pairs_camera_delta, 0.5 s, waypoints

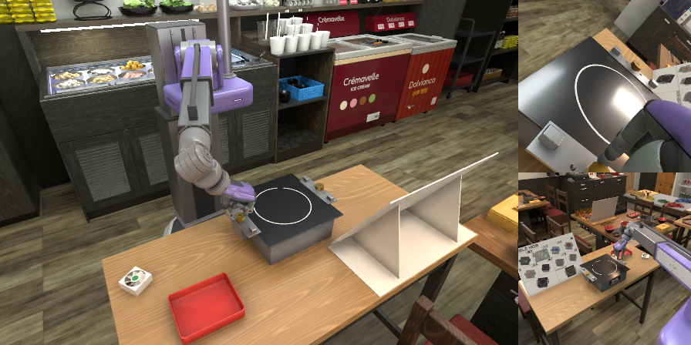R -53 114 846, 0 85 53, 87 -26 42, 4, tips 15 30 122, 15 66 123, 7 32 71, -8 28 65, -17 30 57. Base. Camera 668, 0 -84 -54

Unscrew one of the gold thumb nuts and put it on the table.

position x=+1 y=+0 z=+0 rotation rx=+1.0 ry=-26.8 rz=-16.9 grip=-4 thumb thumb_x=+2 thumb_y=+16 thumb_z=-5 index index_x=+2 index_y=-15 index_z=-3 middle middle_x=+0 middle_y=+0 middle_z=+0 ring ring_x=+0 ring_y=+0 ring_z=-1 little little_x=+1 little_y=+0 little_z=+1
